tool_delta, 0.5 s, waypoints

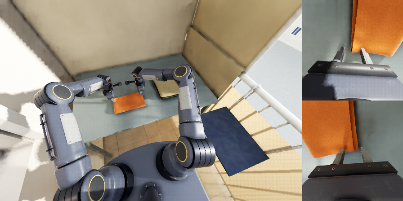R -94 719 583, -4 99 11, -31 -12 94, 50. L -307 720 516, -3 99 11, 31 12 -94, 50. Base. Camera 1542, 0 83 56, 100 0 0

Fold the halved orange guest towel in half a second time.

R501503497505500500505 L500498497497500500504 B500500500
